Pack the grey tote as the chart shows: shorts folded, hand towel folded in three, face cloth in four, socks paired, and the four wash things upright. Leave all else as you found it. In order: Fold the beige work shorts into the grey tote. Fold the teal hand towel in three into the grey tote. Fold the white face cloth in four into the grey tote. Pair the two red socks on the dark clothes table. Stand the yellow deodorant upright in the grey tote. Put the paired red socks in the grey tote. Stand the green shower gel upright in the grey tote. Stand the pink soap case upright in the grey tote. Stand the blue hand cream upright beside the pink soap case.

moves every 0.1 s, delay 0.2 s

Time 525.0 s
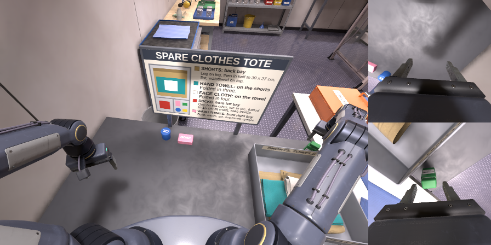C549 R668674364510599510430500571064e608587308 L427643313500600500406500466088e422537251 E500549

R501519500
R501517500
R500515500
R500509500500500500497
hold
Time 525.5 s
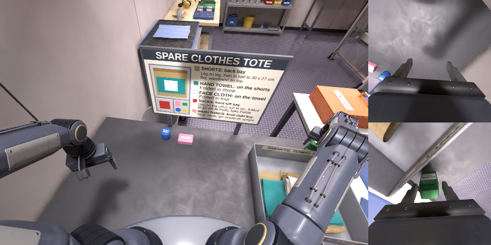C549 R669684364510599510430500571064e610595309 L427643313500600500406500466088e422537251 E500549

hold
hold
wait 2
R499498499500500500496
hold
R500499499501500499496
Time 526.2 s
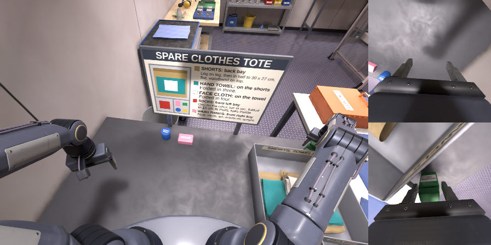C549 R669686364510599510430500571061e611597310 L427643313500600500406500466088e422537251 E500549

hold
R499499499500500500496
hold
R499498499500500500496
R500498499
